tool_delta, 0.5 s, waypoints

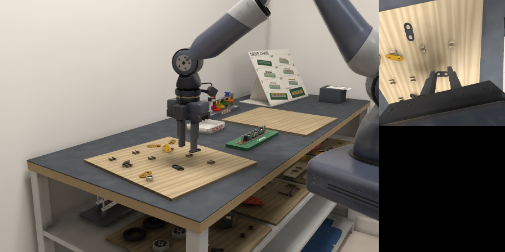R -3 308 995, 0 100 1, 81 0 -59, 30. Base. Camera 381, 0 25 97, 100 -1 0

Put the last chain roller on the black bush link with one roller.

R359489514500499500500 B500500500
